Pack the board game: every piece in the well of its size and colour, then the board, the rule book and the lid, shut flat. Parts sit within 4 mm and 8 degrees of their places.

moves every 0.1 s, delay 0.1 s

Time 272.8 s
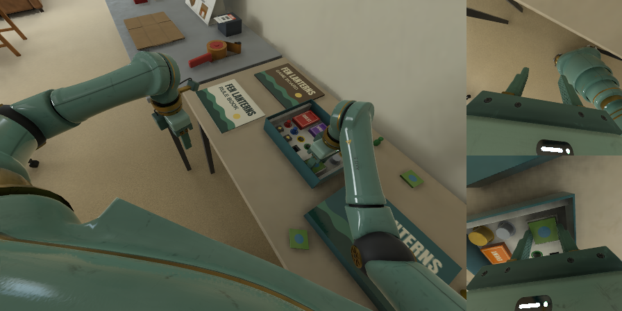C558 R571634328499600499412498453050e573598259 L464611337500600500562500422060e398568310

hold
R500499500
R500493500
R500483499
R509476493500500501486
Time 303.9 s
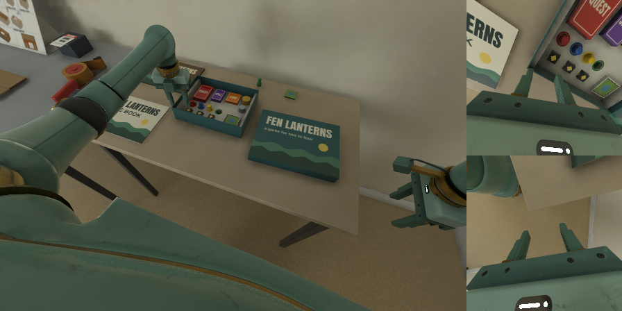C558 R600612284500600500536500593059e618587221 L452620387500600501600500497043e421573322

B517516469
B520519461
B523522456
B525525451
B527527447
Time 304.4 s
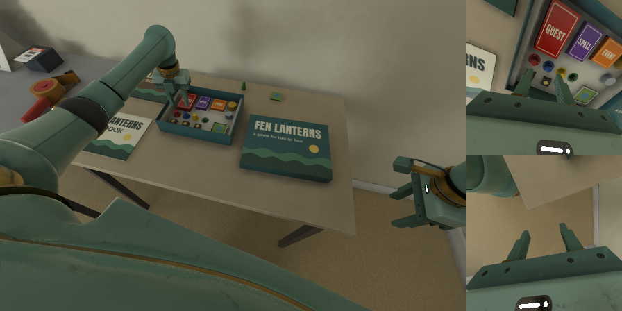C558 R600612284500600500536500593059e618587221 L452620387500600501600500497043e421573322

B529529444
B530529444
B530528444
L500499499 B530528444
B528527448
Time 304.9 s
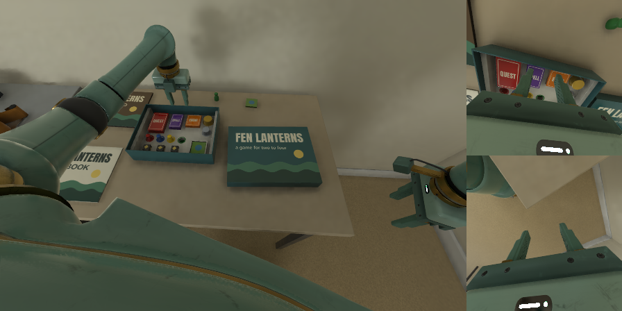C558 R600612284500600500536500593059e618587221 L452620387500600501600500497043e421573322

B525525452
B522522457
B519519462
B516516469
B512512478
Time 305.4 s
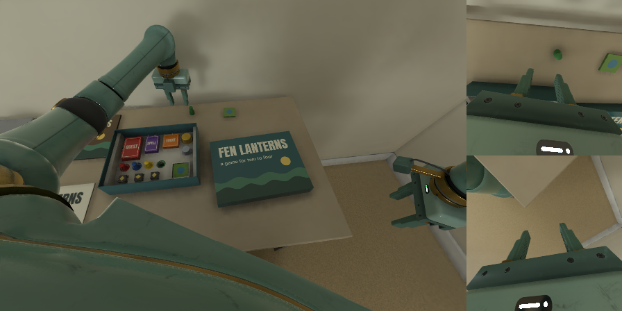C558 R600612284500600500536500593059e618587221 L452620387500600501600500497043e421573322

B507507486
hold
hold
hold
hold
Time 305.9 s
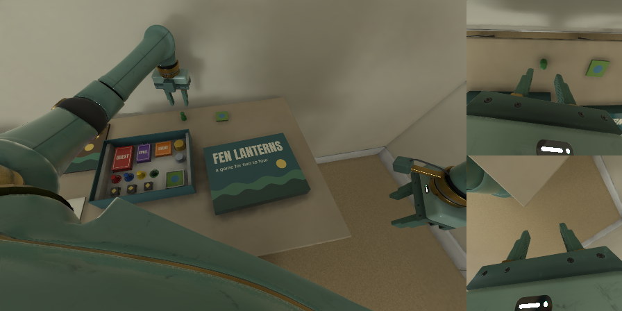C558 R600612284500600500536500593059e618587221 L452620387500600501600500497043e421573322

hold
hold
hold
L500507500
L499516500
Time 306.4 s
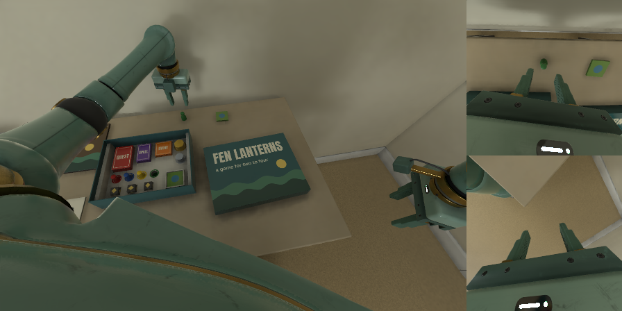C558 R600612284500600500536500593059e618587221 L452620387500600501600500497043e421573322

L499523499
L499526499
L499525499
L500521500
L500517500
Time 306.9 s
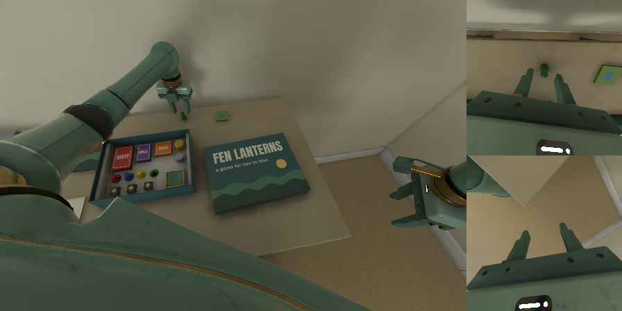C558 R600612284500600500536500593059e618587221 L452632387500600501600500497043e423577320

L500515499500499500460
L500509499500500500460
L500504500500500500472
hold
hold
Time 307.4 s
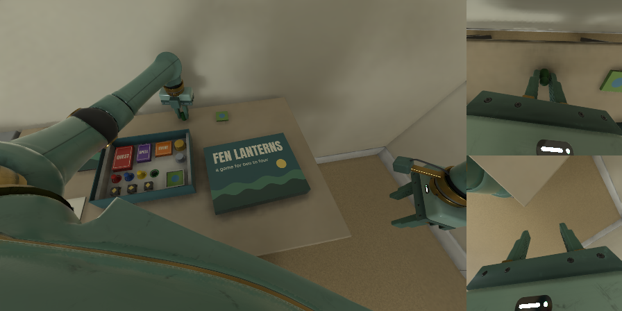C558 R600612284500600500536500593059e618587221 L452637387500600501600500497019e425578320

L500492499
L499480497
L497464491500499500500
L495455481500498500500
L491461466500497500500
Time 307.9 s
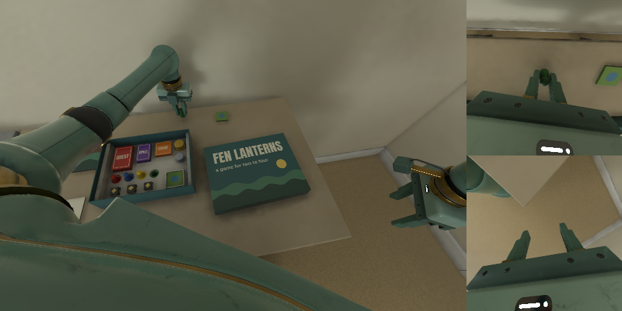C558 R600612284500600500536500593059e618587221 L452630385500600501600500498019e421577319

L488473453499496500500
L487487445499495500500
L487496441498494500500
L487502440498494499500
L486503440499495499500e459478468
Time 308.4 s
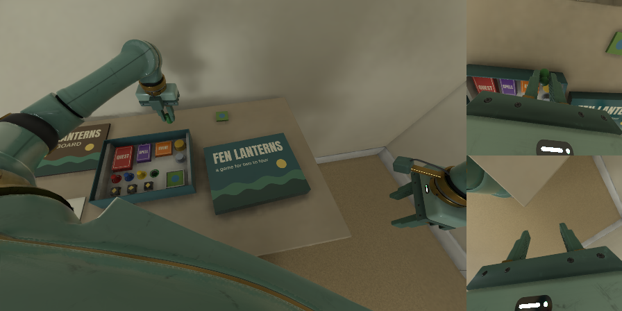C558 R600612284500600500536500593059e618587221 L446618361499600502600501506019e398571308

L486503440499495500500e462471469
L486503441499495500500e466460473
L487506444499495500500
L488511450499496500500
L493517466499497500500
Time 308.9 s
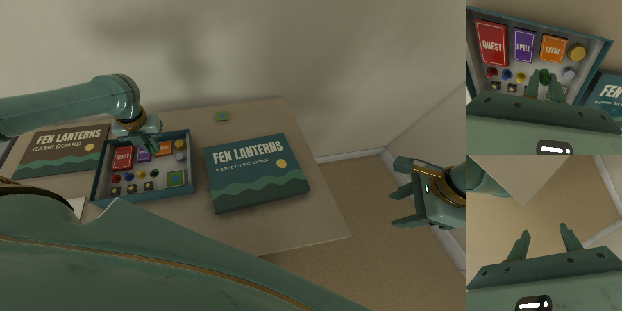C558 R600612284500600500536500593059e618587221 L439621331499600502599500515019e379554293

L497519483
L499513494
L499505498
hold
hold
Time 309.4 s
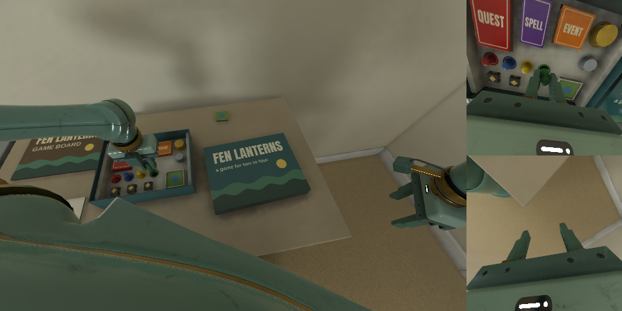C558 R600612284500600500536500593059e618587221 L437627321500600501598500518019e377548291

hold
hold
L499499500
L499499501
hold
hold
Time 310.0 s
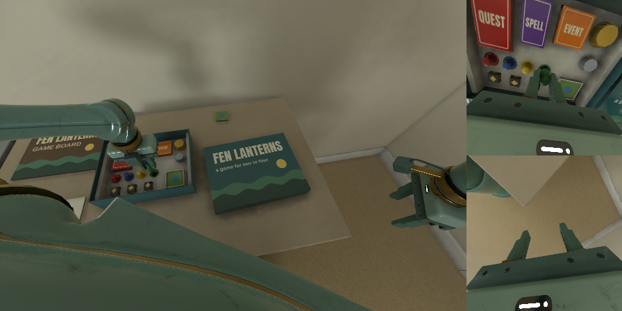C558 R600612284500600500536500593059e618587221 L437627322500600501598500518019e377548291

hold
L500504498500500499500
L501508496
L501511496
L501510496
L501510497
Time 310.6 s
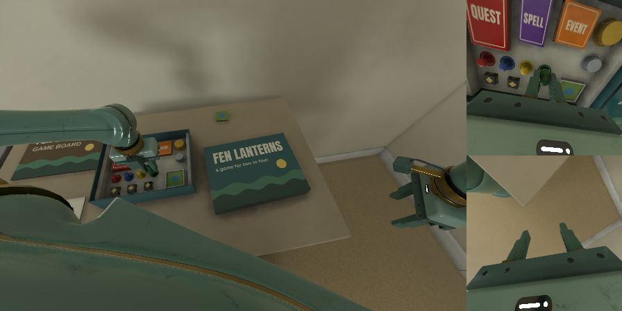C558 R600612284500600500536500593059e618587221 L438631321500600500598499518019e377549290

L500509499
L500510500
L500510500
L500506499
hold
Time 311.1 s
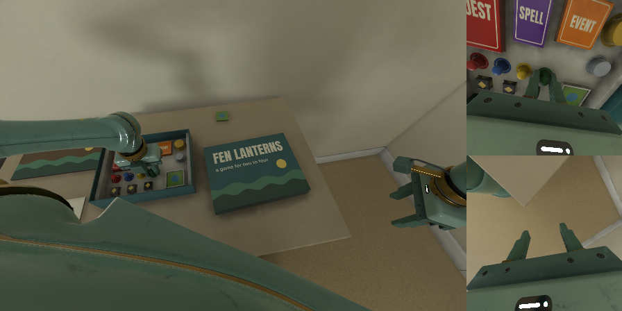C558 R600612284500600500536500593059e618587221 L438636320501600501598499518019e377555289

hold
L500500499499500500510
L500500499499500500506
hold
hold
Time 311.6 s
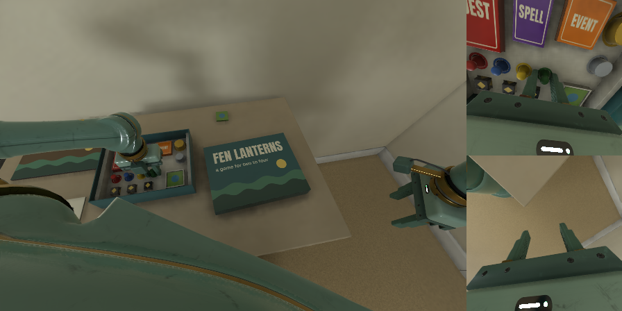C558 R600612284500600500536500593059e618587221 L438636320501600500598499518025e377555289

L500498500
L500489500
L500477501
L501461502
L504451505500501499540
L514460519500502499540
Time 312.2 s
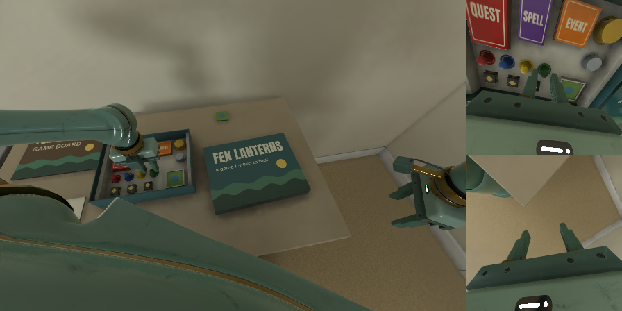C558 R600612284500600500536500593059e618587221 L438627320500600500598500518025e377547291

L526477535499503500529e518562511
L534493545499504500500
L538500549500505500500
L539504549500505500500
L539504549500505500500e553532534
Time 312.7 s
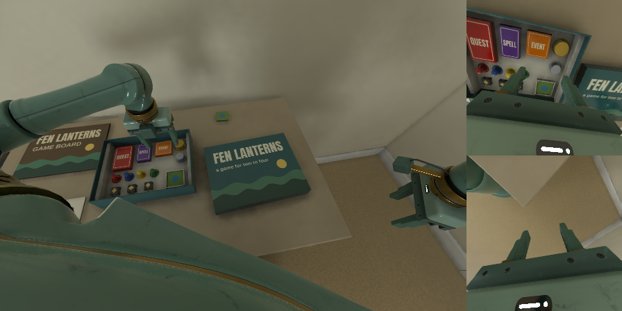C558 R600612284500600500536500593059e618587221 L450616338501600500599499512072e388566300

L538504549500505500500e554524532
L538504549500505500500e556517529
L537504549501505500500e557511527
L538504549501505500500e559505524
L537505547501505500500e561500522
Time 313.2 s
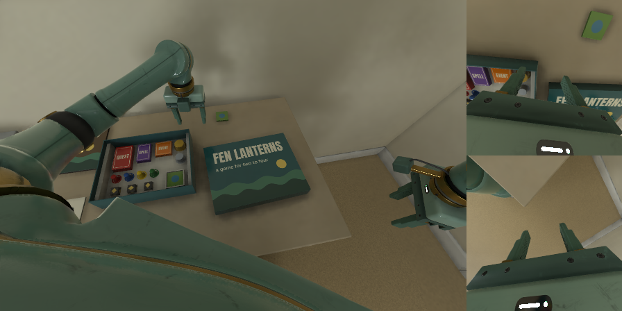C558 R600612284500600500536500593059e618587221 L469618364501600498600499504072e417577317

L535504545501505500500
L529503535501504500500
L520501524502503500500
L510501512
hold
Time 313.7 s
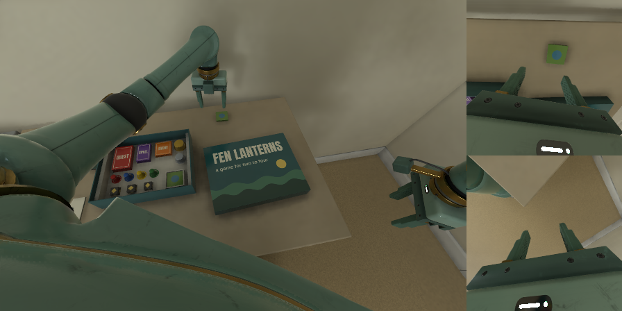C558 R600612284500600500536500593059e618587221 L484620385501600498600499497072e443573326

hold
hold
hold
hold
L500499500 B504494504
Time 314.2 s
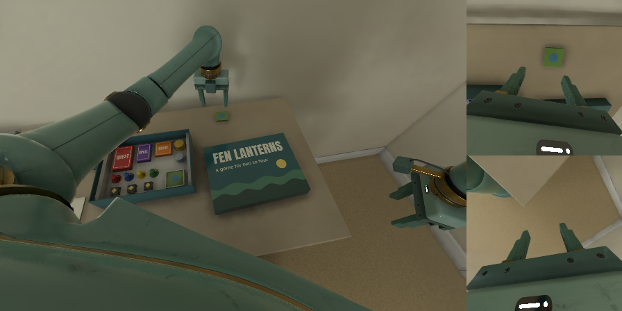C558 R600612284500600500536500593059e618587221 L485620386501600499600499496072e444573327

B509485512
B515475520
B520467525
B522463528
B522463528
